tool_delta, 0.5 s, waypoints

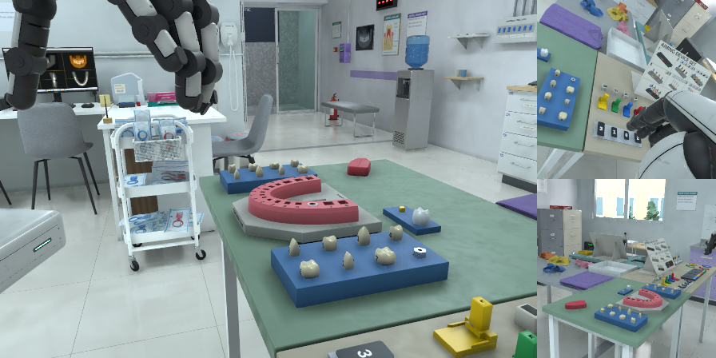R -137 21 353, 0 100 0, 99 0 -12, 136, tips 21 -15 175, 30 148 177, 6 149 178, -18 150 173, -40 147 146. Base. Camera 301, -1 28 96, 100 2 0

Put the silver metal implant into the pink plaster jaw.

R499498500500500500500 B528511500
